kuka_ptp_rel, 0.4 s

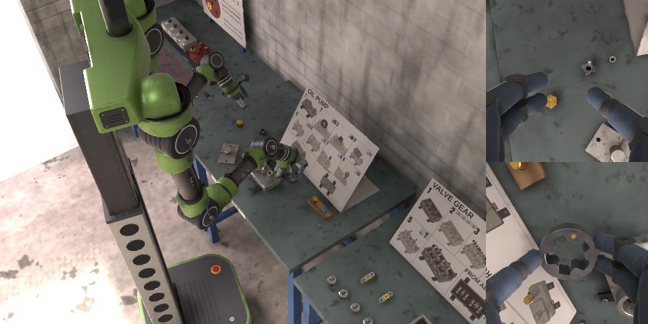R joints -34 0 93 -31 -52 -130, 501 7 955, 16 9 -98, -98 7 -16, 48, tips 0 -32 145, 12 32 147, -12 32 147. L joints 38 -8 114 41 -104 49, 441 381 1034, 48 14 -87, -2 -99 -17, 38, tips 0 28 146, 12 -27 147, -12 -27 147. Torso joints 820. Base. Camera 36 -1225 2517, 15 65 -75, 95 -30 -8

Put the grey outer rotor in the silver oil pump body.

R: PTP_REL {A1 -9.65, A2 -0.47, A3 2.61, A4 5.84, A5 2.93, A6 -10.84}
R: GRIP(32.7)
L: PTP_REL {A1 -0.09, A2 0.12, A3 -0.17, A4 -0.03, A5 0.06, A6 0.06}
